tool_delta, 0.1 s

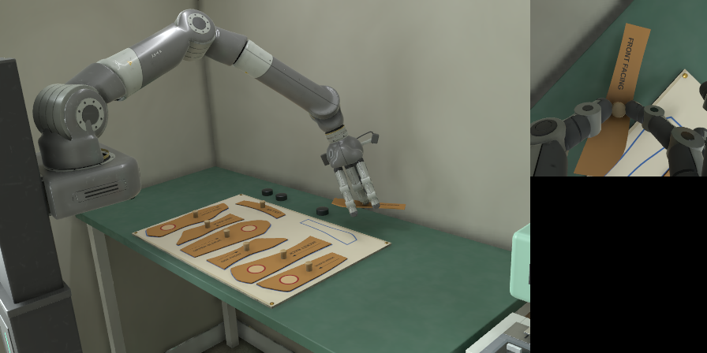R 229 571 1520, 35 93 -10, -16 -4 -99, 13, tips 0 -19 176, 30 99 175, 0 17 178, -30 105 172. Base. Camera 660, -3 31 95, 100 8 0

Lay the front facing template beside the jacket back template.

R493504498508501479487t500505498i500498500m500492497r500497501
